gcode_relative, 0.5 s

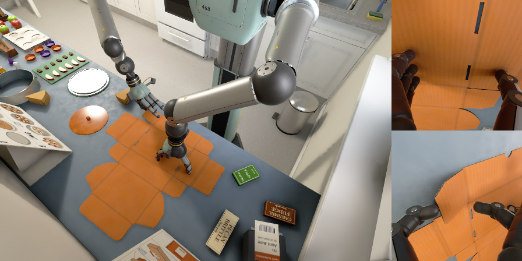R 401 -164 903, 2 45 -89, 6 89 45, 47, tips 0 -34 128, 23 101 131, 0 31 131, -23 101 130. L 533 95 880, 11 -1 -99, -7 100 -2, 119, tips 0 70 145, 23 -67 146, 0 -67 147, -23 -67 147. Base. Camera 817 382 1672, -48 -32 -81, -59 81 3

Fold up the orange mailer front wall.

T1 G91 G1 X-0.2 Y1.7 Z7.8 A3.3 B-0.3 C0.0 S37.7
T1 M100 (thumb) 0.0 0.1 2.6
T2 G91 G1 X0.0 Y0.0 Z0.0 A0.0 B0.0 C0.0 S104.1
